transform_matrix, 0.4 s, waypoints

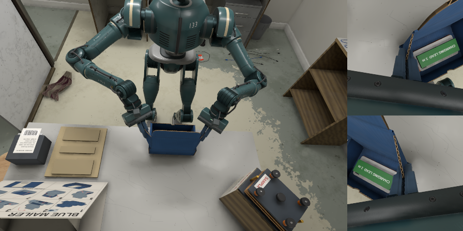R 564 -119 940, 53 39 -75, 59 -80 0, 2. L 571 119 953, 40 -29 -87, -59 -81 0, 2. Base. Camera 921 -76 1687, -52 8 -85, 0 99 10
right matrix: 0.602 0.594 0.534 0.564 0.447 -0.805 0.391 -0.119 0.662 0.004 -0.750 0.940; gripper: 0.002
left matrix: 0.700 -0.592 0.400 0.571 -0.514 -0.806 -0.294 0.119 0.497 0.000 -0.868 0.953; gripper: 0.002
base: 0.000 0.000 0.000

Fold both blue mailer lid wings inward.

right matrix: 0.741 -0.022 0.672 0.554 -0.016 -1.000 -0.015 -0.089 0.672 0.001 -0.741 0.940; gripper: 0.000
left matrix: 0.868 0.022 0.496 0.561 0.016 -1.000 0.016 0.099 0.496 -0.006 -0.868 0.953; gripper: 0.000
